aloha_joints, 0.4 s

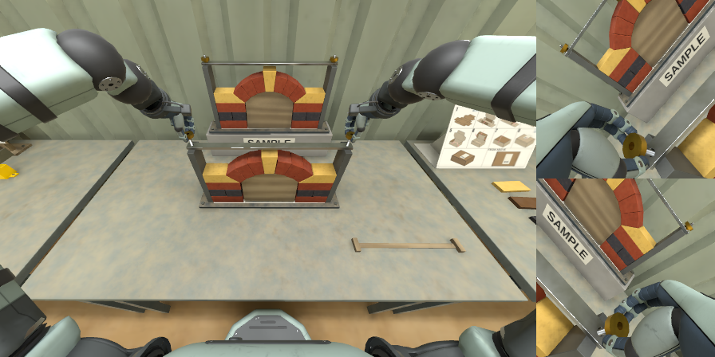R joints 159 23 24 95 35 -25 -23, 564 -238 308, 1 1 -100, 100 0 1, 22, tips 13 22 104, 20 57 105, 6 56 105, -8 37 47. L joints 148 34 50 92 60 -15 -34, 564 228 310, 2 -1 -100, -100 0 -2, 23, tips 13 -22 104, 20 -57 105, 6 -57 105, -8 -37 47. Torso joints 721. Base. Head 0 48. Camera 134 0 603, 67 0 -74, 0 -100 0
[2.578, 0.601, 0.875, 1.604, 1.056, -0.268, -0.593, 0.28, 0.013, -0.022, 0.104, 0.020, -0.057, 0.105, 0.006, -0.057, 0.105, -0.008, -0.037, 0.047, 2.779, 0.407, 0.412, 1.661, 0.617, -0.433, -0.399, 0.28, 0.013, 0.022, 0.104, 0.020, 0.057, 0.105, 0.006, 0.056, 0.105, -0.008, 0.037, 0.047, 0.721, 0.000, 0.000, 0.000, -0.001, 0.837]

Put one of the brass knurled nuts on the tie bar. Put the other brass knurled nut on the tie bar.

[2.568, 0.615, 0.873, 1.626, 1.042, -0.251, -0.579, 0.09, 0.015, -0.037, 0.100, 0.019, -0.049, 0.103, 0.005, -0.051, 0.103, -0.008, -0.037, 0.047, 2.772, 0.421, 0.410, 1.685, 0.606, -0.402, -0.391, 0.09, 0.014, 0.036, 0.100, 0.019, 0.050, 0.103, 0.005, 0.050, 0.103, -0.008, 0.037, 0.047, 0.722, 0.000, 0.000, 0.000, -0.001, 0.836]
